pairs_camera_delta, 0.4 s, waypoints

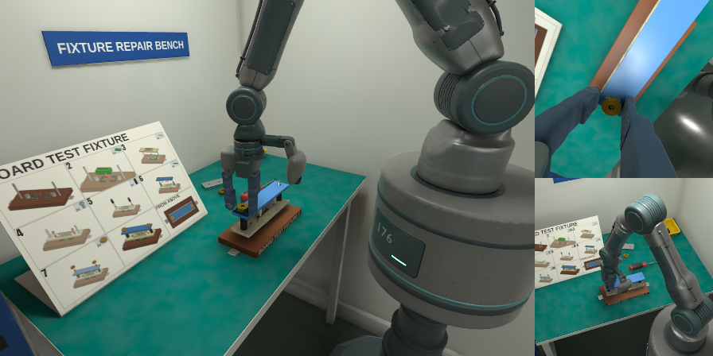R -42 71 720, 0 90 43, 96 11 -24, 38. Base. Camera 483, 0 -90 -43

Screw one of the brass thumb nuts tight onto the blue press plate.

position x=-6 y=-6 z=+13 rotation rx=+0.0 ry=-48.7 rz=-23.3 | base forward=+0 left=+0 turn_left=+0.0
